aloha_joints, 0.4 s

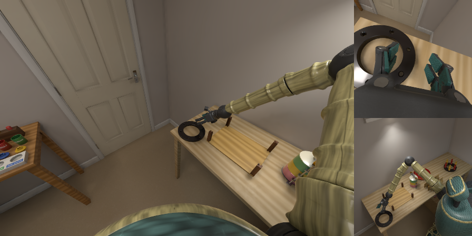R joints 128 42 15 108 -30 4 144, 813 -303 84, 57 38 -72, 56 -83 1, 75. Torso joints 681. Base. Head -8 40. Camera 134 -13 699, 76 -11 -64, -14 -99 0
[2.242, 0.725, 0.268, 1.885, -0.530, 0.066, 2.516, 0.67, 0.681, 0.000, 0.000, 0.000, -0.139, 0.699]

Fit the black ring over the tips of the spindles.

[2.172, 0.702, 0.304, 1.848, -0.518, 0.089, 2.508, 0.67, 0.681, 0.000, 0.000, 0.000, -0.139, 0.699]
